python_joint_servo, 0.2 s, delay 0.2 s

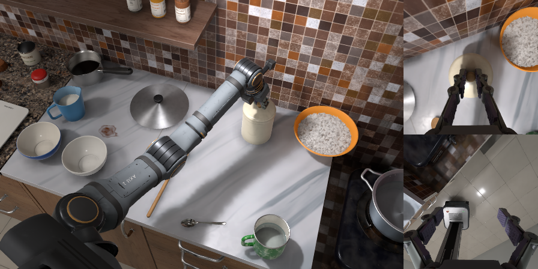R joints 55 0 59 0 -115 0, 641 -216 155, 0 0 -100, 0 -100 0, 106. L joints 58 29 47 13 -84 6, 688 519 170, 37 18 -91, 44 -90 0, 19. Torso joints 760. Camera 191 -196 1179, 22 54 -81, 91 -41 -3
right.servo_j([0.966, -0.001, 1.037, -0.002, -2.001, 0.000])
right.gripper.move(0.106)
left.servo_j([1.011, 0.505, 0.825, 0.231, -1.462, 0.104])
left.gripper.move(0.019)
torso.move(0.760)

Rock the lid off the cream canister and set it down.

right.servo_j([0.967, 0.000, 1.034, -0.001, -1.999, 0.000])
left.servo_j([1.018, 0.482, 0.822, 0.171, -1.462, 0.104])
left.gripper.move(0.010)
